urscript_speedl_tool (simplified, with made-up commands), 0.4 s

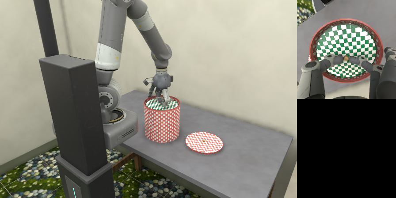R 58 528 1125, 0 100 0, -34 0 94, 14, tips 0 -20 158, 30 114 165, 0 17 160, -30 114 165. Base. Camera 718, -1 41 91, 100 3 0

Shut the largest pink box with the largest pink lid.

speedl(in_tool([-0.008, -0.009, -0.064, 0.00, 0.00, 0.00]), a=5)
rq_move(215)
set_thumb([0.000, -0.009, 0.000])
set_index([0.000, 0.019, -0.015])
set_middle([0.000, 0.016, 0.001])
set_ring([0.000, 0.018, -0.014])
set_base([0.000, 0.000, 0.000])
